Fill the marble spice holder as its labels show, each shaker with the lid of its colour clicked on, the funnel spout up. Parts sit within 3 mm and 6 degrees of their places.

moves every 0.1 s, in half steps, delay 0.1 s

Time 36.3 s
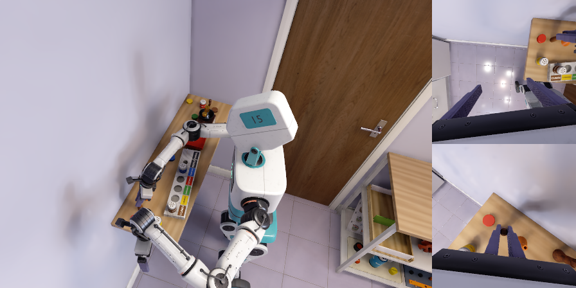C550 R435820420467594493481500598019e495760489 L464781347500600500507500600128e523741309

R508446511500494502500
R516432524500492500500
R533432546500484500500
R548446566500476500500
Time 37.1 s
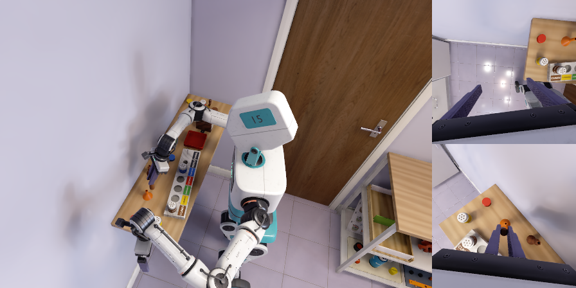C550 R452801443469594484453500588019e501753522 L464781347500600500507500600128e523741309

R565494588502470498500
R565492586500468498500
R565492586500468498500
R565494588502470498500
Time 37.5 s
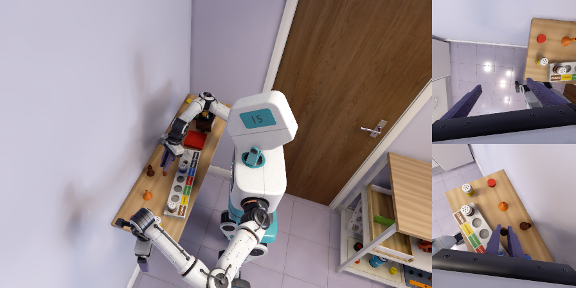C550 R466799463473593477433499575019e515756544 L464781347500600500507500600128e523741309

R565496588501470496500
R565498586502468498500
R562512584502468498500
R558530579500472498500
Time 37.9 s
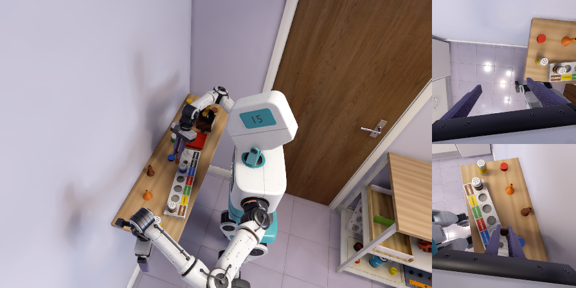C550 R480799482480594472418499557019e534759560 L464781347500600500507500600128e523741309

R540548557500480498500
R525558533502488498500
R510552515e528506512
R503538504
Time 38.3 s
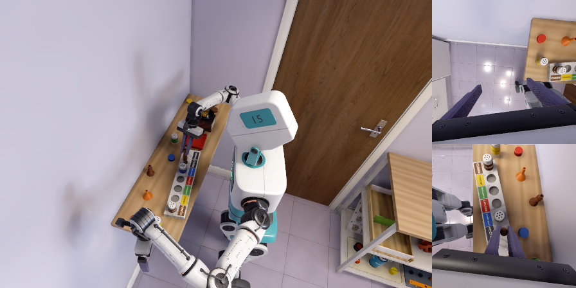C550 R487810490484594470412500548019e547762565 L464781347500600500507500600128e523741309

R500518500
hold
R500500500
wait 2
R500504500
R500508500
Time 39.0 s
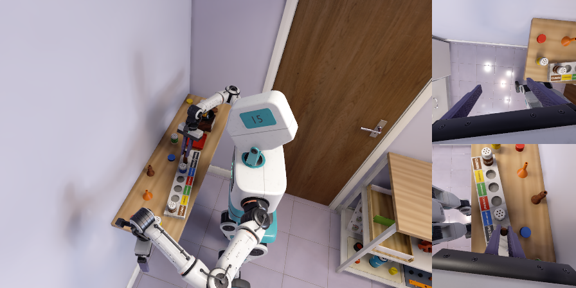C550 R487813490484594470412500548019e547762566 L464781347500600500507500600128e523741309

R502512500
R500518500
R500520500
R500518500
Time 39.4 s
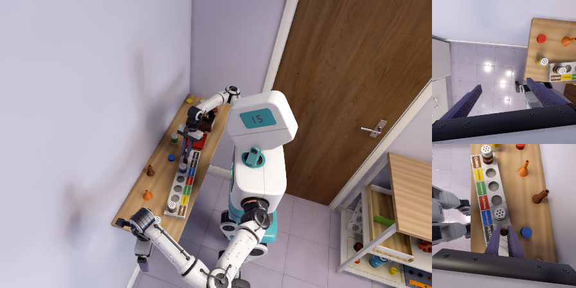C550 R487816490484594470412500548019e548763566 L464781347500600500507500600128e523741309

R500514500
R500512500500500502520
R500508502
R500504502
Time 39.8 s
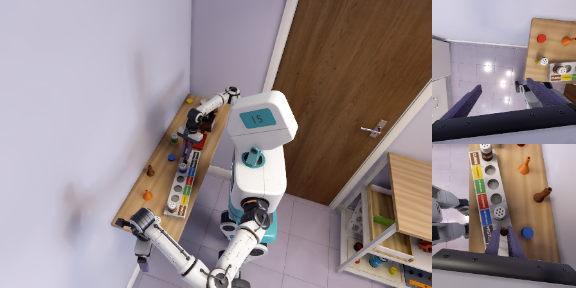C550 R487819490483594470412500548019e549764566 L464781347500600500507500600128e523741309

hold
hold
hold
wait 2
R500486500
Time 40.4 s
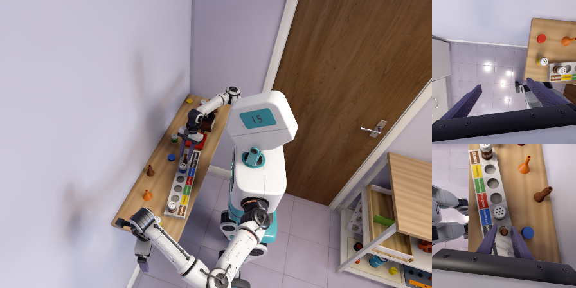C550 R487819491483594470412500548039e549764566 L464781347500600500507500600128e523741309

R499470504
R499454518500500498500
R497446539502502498500
R497454565504502497500
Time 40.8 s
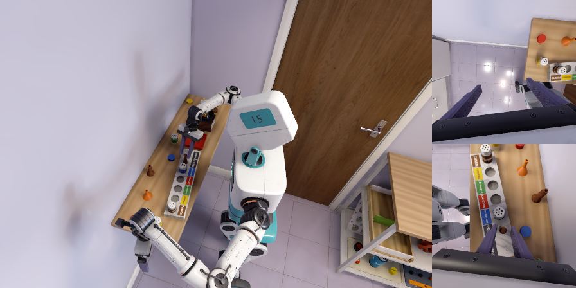C550 R487812494484594470412500548039e550761566 L464781347500600500507500600128e523741309

R495468590504502497520
R494484602504504497500
R495496604506504497500
R497500604506504497500
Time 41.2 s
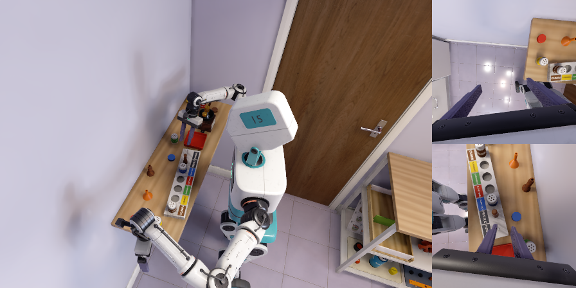C550 R486806513485595473414500551041e560760569 L464781347500600500507500600128e523741309

R499500605506504497500
R501500605506504497500
R505500604506506497500
R509500604508506497500
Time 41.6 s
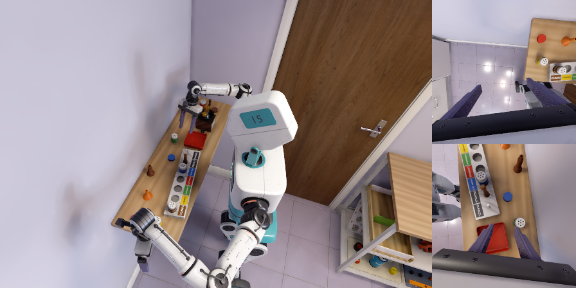C550 R485805537486596477415501553059e567759570 L464781347500600500507500600128e523741309

R511500604508504497500
R515500603506504497500
R519500604506504497500
R523500602506504497500
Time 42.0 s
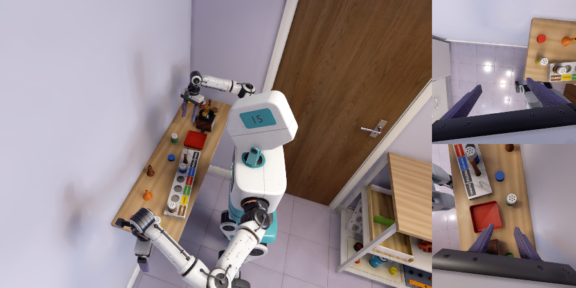C550 R488805560487597481417500556059e570759570 L464781347500600500507500600128e523741309

R526500599506504497500
R532500600508506497500
R536500598508506497500
R540500595505504495500
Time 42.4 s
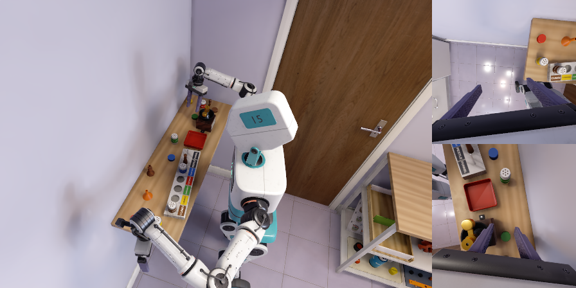C550 R495805583489598485419500559059e571758570 L464781347500600500507500600128e523741309

R540502595505504495500
R540508595506504497500
R539516591506504497500
R533532576506504497500
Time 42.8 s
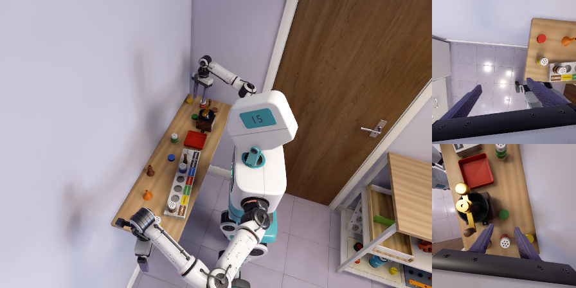C550 R504807604491599488421501561059e569759570 L464781347500600500507500600128e523741309

R522544555506502497500
R510542531
R504534512
R501518504
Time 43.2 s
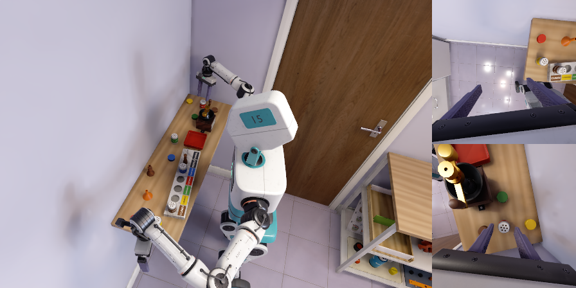C550 R508815614493599490422501562059e568760570 L464781347500600500507500600128e523741309

hold
hold
hold
hold
R500508500
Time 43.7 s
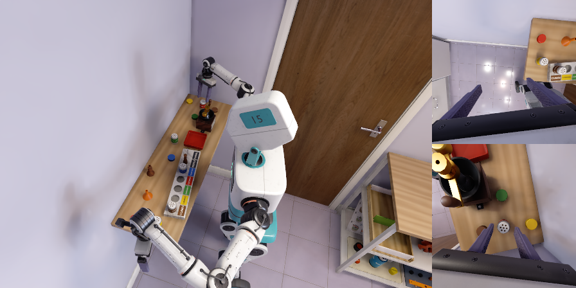C550 R509817614493599491422500562059e568760570 L464781347500600500507500600128e523741309

R500518500
R500532500
R500540498
R500538500
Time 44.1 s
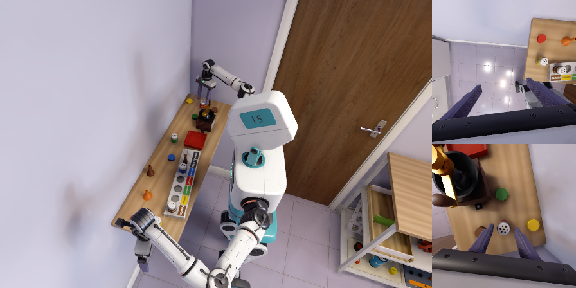C550 R509823614493599491422500562059e569760570 L464781347500600500507500600128e523741309

R500532500
R500524500
R500518500500500500475
R500512500
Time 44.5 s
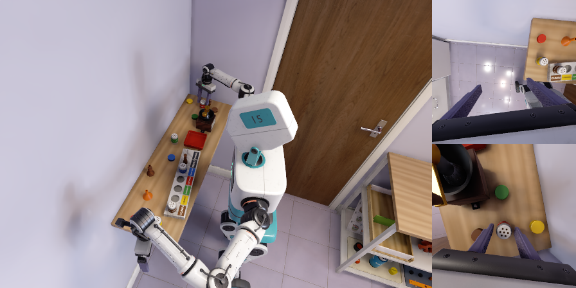C550 R509829614493599491422500562059e569761570 L464781347500600500507500600128e523741309

hold
hold
R500500500
hold
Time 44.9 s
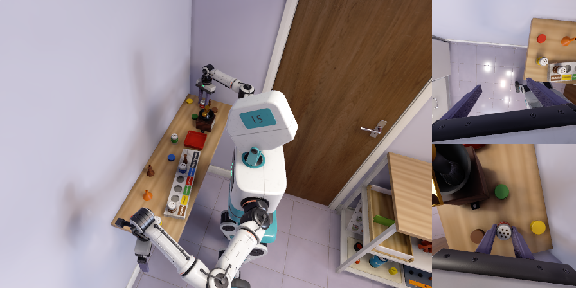C550 R509830614493599491422500562041e569761570 L464781347500600500507500600128e523741309

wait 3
R498486498
R497468494
R489448481
R479438463
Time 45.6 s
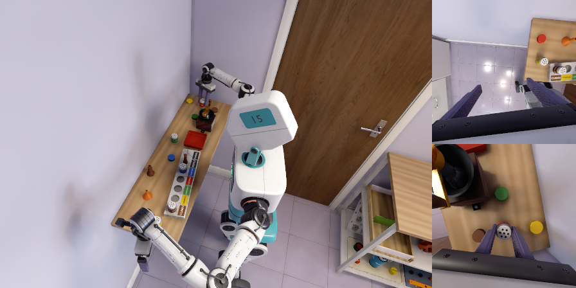C550 R507823612493599491422500562041e570760570 L464781347500600500507500600128e523741309

R463446439
R452460420
R447474411
R446484407
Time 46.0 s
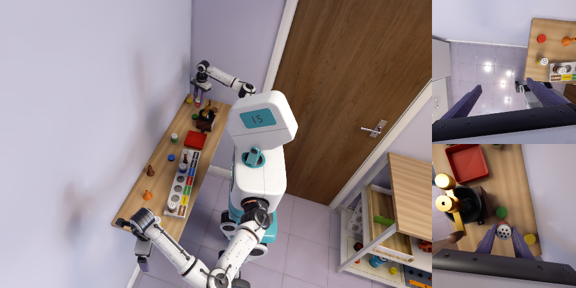C550 R498813596493599492422500562041e569760570 L464781347500600500507500600128e523741309

R448488404
R450488404
R452488402
R454488402
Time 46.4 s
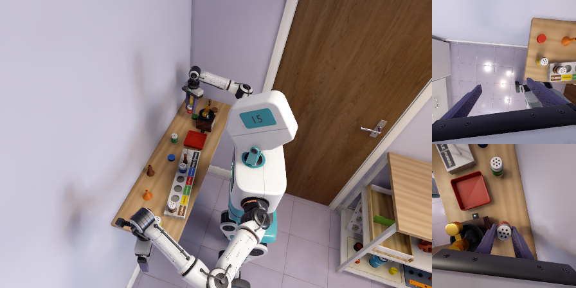C550 R486811574493599491422500562041e564761569 L464781347500600500507500600128e523741309

R458488401
R461488398e461504493
R467488398e458498492
R471488395
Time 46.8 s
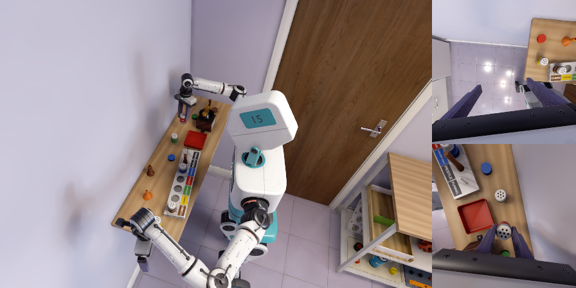C550 R478808552493599491422500562041e554762568 L464781347500600500507500600128e523741309

R475488394
R479486394
R487486393
R493488392
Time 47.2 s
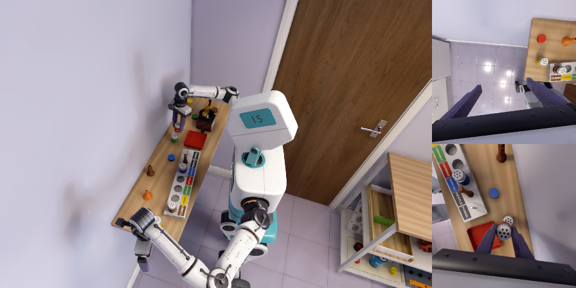C550 R473805528493599491422500562041e543763564 L464781347500600500507500600128e523741309

R499488393
R505488392
R513488393
R519488394e449492467
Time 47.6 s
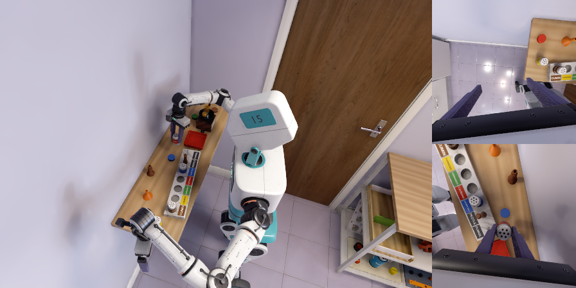C550 R474803504493599491422500562041e531764557 L464781347500600500507500600128e523741309

R521488394498500500500e453476468
R521490394e448474459
R521496394e443486452
R522506396
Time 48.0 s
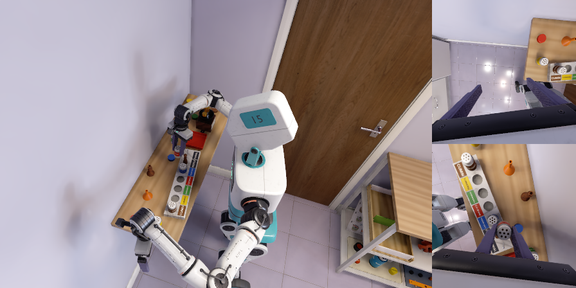C550 R479801480492599491422499562041e519759548 L464781347500600500507500600128e523741309

R519530408
R516558425
R509570452
R505570477
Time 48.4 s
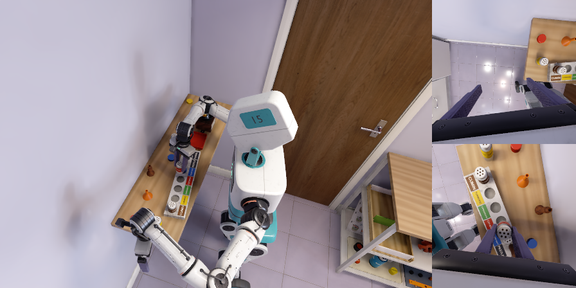C550 R483812464493599491422500562041e511764539 L464781347500600500507500600128e523741309

R503556492
R502536498
R500518500
hold
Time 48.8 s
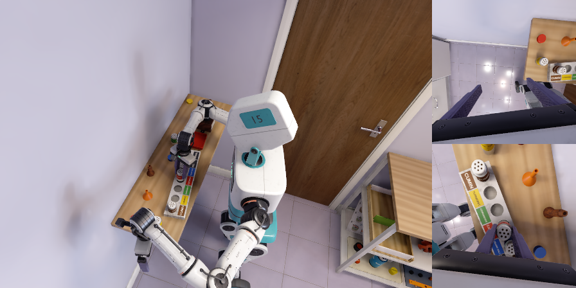C550 R483821462492599491422500562041e511769539 L464781347500600500507500600128e523741309

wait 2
R500502502
R500506502
R500514500
R500518500
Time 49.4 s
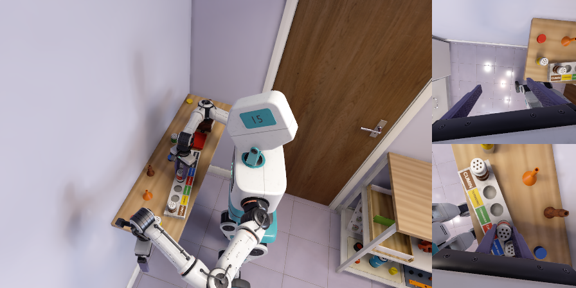C550 R483822463492599491422500562041e512769539 L464781347500600500507500600128e523741309

R500520500
R500518500
R500514500
R500510500500500500517
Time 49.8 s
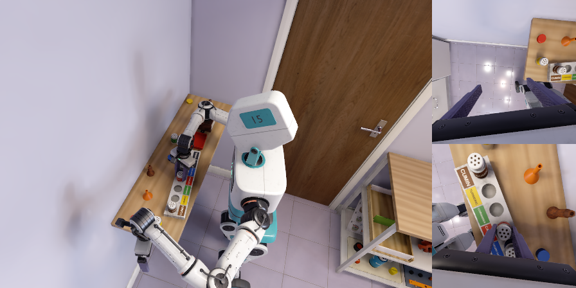C550 R483826463493599491422500562041e512771539 L464781347500600500507500600128e523741309

R500508500
hold
hold
hold
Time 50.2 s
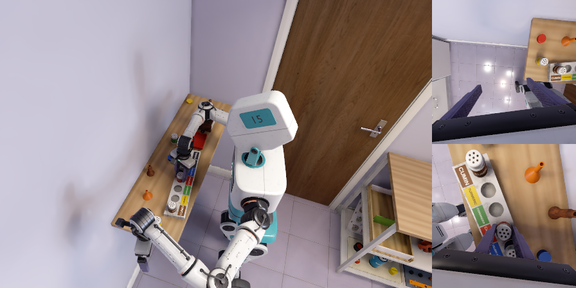C550 R483827463493599491422500562058e512772539 L464781347500600500507500600128e523741309

hold
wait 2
R500486500
R500470502
R499448510
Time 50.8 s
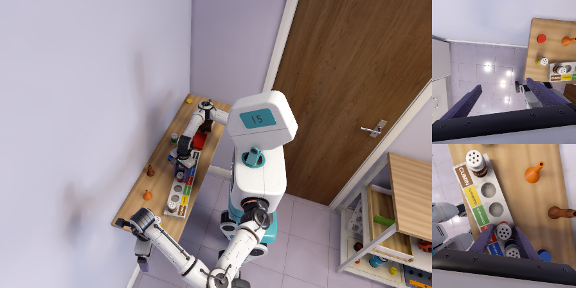C550 R483825463493599491422500562058e512770539 L464781347500600500507500600128e523741309

R502434526
R504440554
R507454580
R508468598500502500500
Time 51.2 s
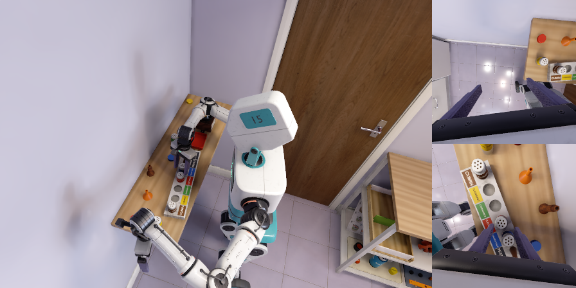C550 R484813471492599491422500562058e518764547 L464781347500600500507500600128e523741309

R509480604
R509488604
R506490602
R507490604
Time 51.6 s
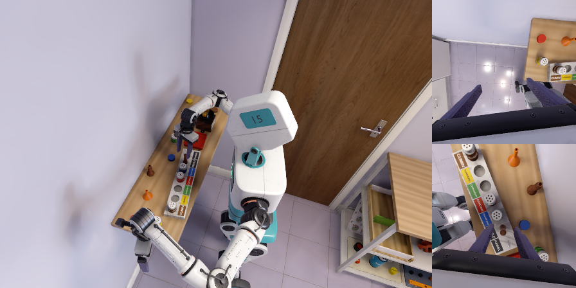C550 R485808494492599490422500563058e536763560 L464781347500600500507500600128e523741309

R507488604502502500500
R509488604
R507488604
R507490604
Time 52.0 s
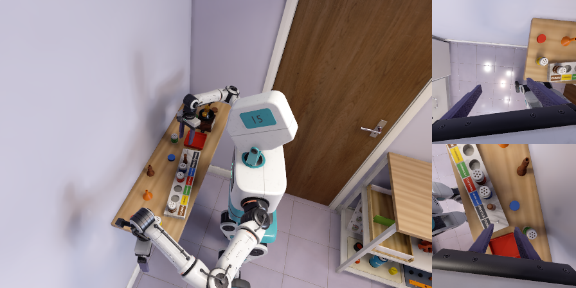C550 R487805518492599490423500564058e552761567 L464781347500600500507500600128e523741309

R509490604
R509490604502502500500
R509490604
R511490604
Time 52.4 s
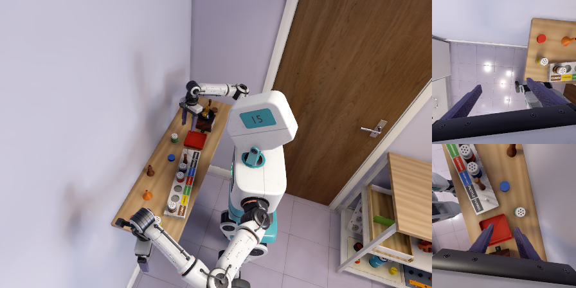C550 R489803541492599490423500564058e563760569 L464781347500600500507500600128e523741309

R513492603
R515494603
R517496603502502500500
R519498602
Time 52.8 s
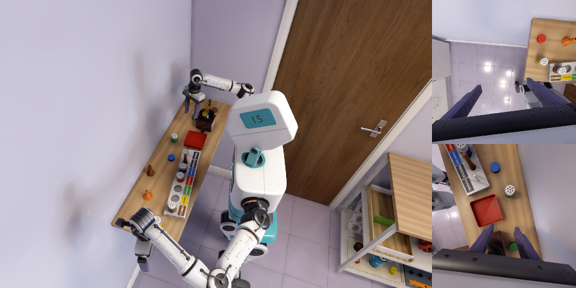C550 R492801564492599490423500564058e569759570 L464781347500600500507500600128e523741309

R521500602
R527502601
R532506598
R540514595
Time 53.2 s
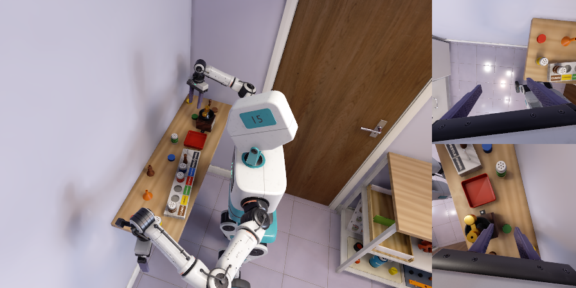C550 R497802587492599490424500565058e570758570 L464781347500600500507500600128e523741309

R547524588
R560536570502498500500
R572546550
R579554533502498500500e570490496
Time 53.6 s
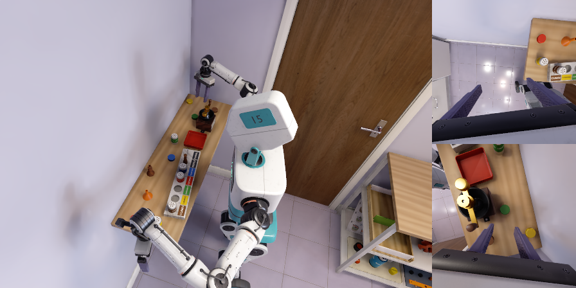C550 R509808604492599490423500564058e577757570 L464781347500600500507500600128e523741309

R580558521e570494494
R571558514500498500500e559490490
R558554512e547490489
R537544507500498500500e525494494
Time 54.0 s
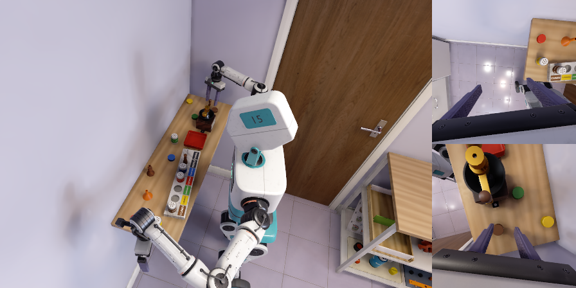C550 R526821609493599491422500563058e591755568 L464781347500600500507500600128e523741309

R514530502
R504518501
hold
hold
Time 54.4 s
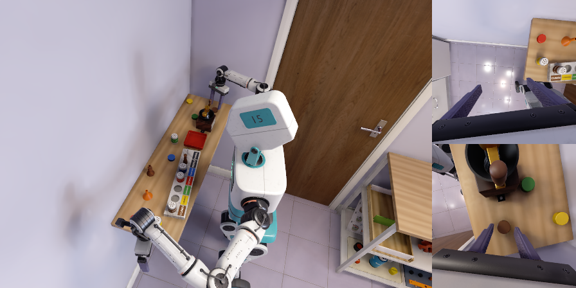C550 R530827610492599491422500562058e592755567 L464781347500600500507500600128e523741309

hold
hold
R500510500
R500520500
R500528500
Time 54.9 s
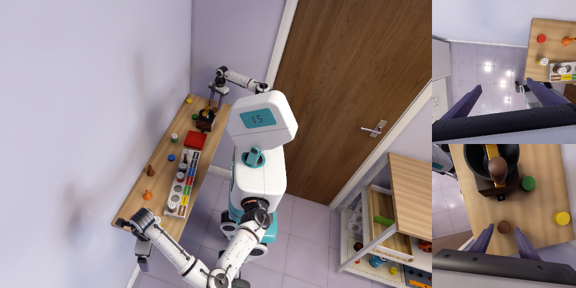C550 R530829610493599491422500562058e592755567 L464781347500600500507500600128e523741309

R500530500
R500528500
R500522500500500500476
R502512500
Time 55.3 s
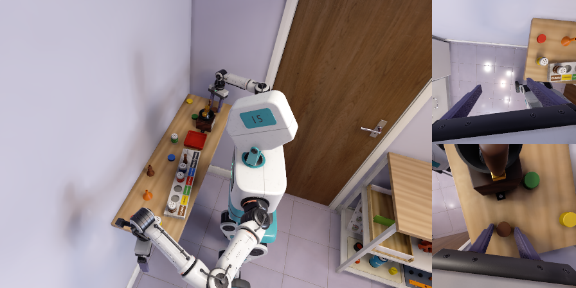C550 R530835610493599491422500562058e591755568 L464781347500600500507500600128e523741309

R500504500
R500502500
hold
hold
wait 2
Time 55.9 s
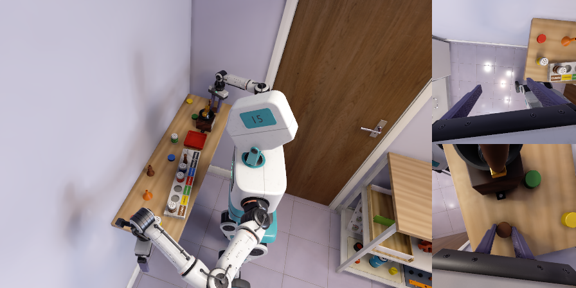C550 R530836610493599491422500562042e591755568 L464781347500600500507500600128e523741309

R493488497
R483474494
R464460491
R445452486
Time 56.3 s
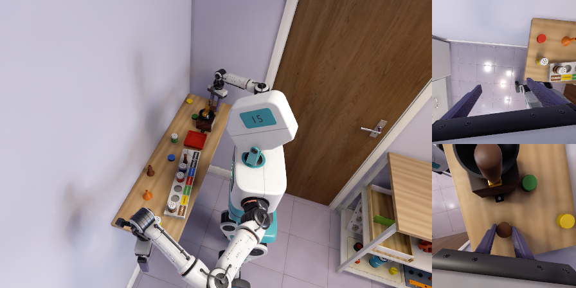C550 R525830608492599491422500562042e589755568 L464781347500600500507500600128e523741309

R429446482
R422442477
R422442465
R425446452
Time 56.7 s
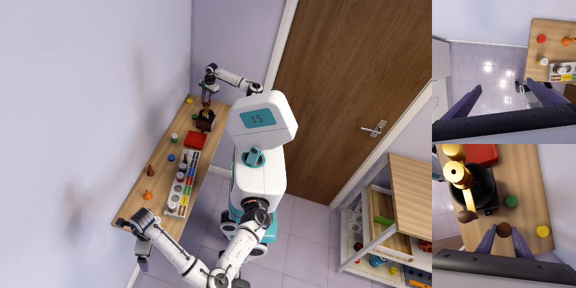C550 R509818603493599491422500562042e578758570 L464781347500600500507500600128e523741309

R430454437
R437460426
R446468417
R453474410
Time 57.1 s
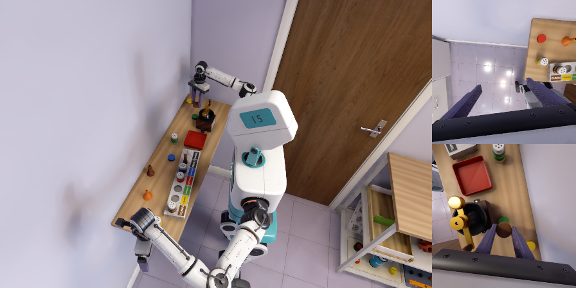C550 R495809587493599491422500562042e569759570 L464781347500600500507500600128e523741309

R460480405
R466484400
R471490399
R475494398
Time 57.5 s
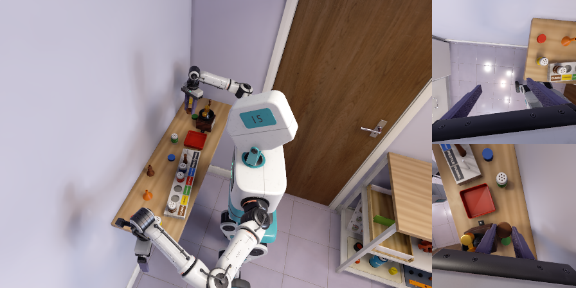C550 R487805565493599492422499562042e564759569 L464781347500600500507500600128e523741309

R479496396e475498497 Le500502500
R483498395
R487500395
R489504394
